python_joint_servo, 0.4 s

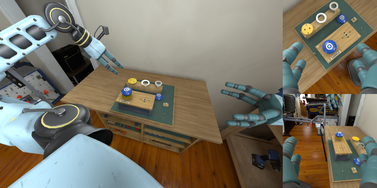R joints 46 25 -20 93 119 -90 33, 444 -42 370, -30 94 -17, 95 32 8, 112, tips 19 -66 131, 19 66 131, -19 66 131, -19 -66 131. L joints 75 127 -47 127 -62 75 -97, 340 432 382, 55 -10 -83, -25 -97 -5, 93, tips 19 54 131, 19 -55 131, -19 -55 131, -19 55 131. Torso joints 790. Camera 113 54 611, 52 45 -73, 65 -76 0
right.servo_j([0.797, 0.429, -0.352, 1.622, 2.075, -1.575, 0.578])
right.gripper.move(0.112)
right.move_thumb(0.019, -0.066, 0.131)
right.move_index(0.019, 0.066, 0.131)
right.move_middle(-0.019, 0.066, 0.131)
right.move_ring(-0.019, -0.066, 0.131)
left.servo_j([1.313, 2.208, -0.812, 2.211, -1.074, 1.308, -1.698])
left.gripper.move(0.093)
left.move_thumb(0.019, 0.054, 0.131)
left.move_index(0.019, -0.055, 0.131)
left.move_middle(-0.019, -0.055, 0.131)
left.move_ring(-0.019, 0.055, 0.131)
torso.move(0.790)

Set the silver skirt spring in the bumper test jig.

right.servo_j([0.801, 0.427, -0.353, 1.619, 2.075, -1.575, 0.580])
left.servo_j([0.918, 2.133, -0.739, 2.213, -1.462, 1.237, -0.870])
left.gripper.move(0.062)
left.move_thumb(0.019, 0.037, 0.131)
left.move_index(0.019, -0.038, 0.131)
left.move_middle(-0.019, -0.038, 0.131)
left.move_ring(-0.019, 0.038, 0.131)
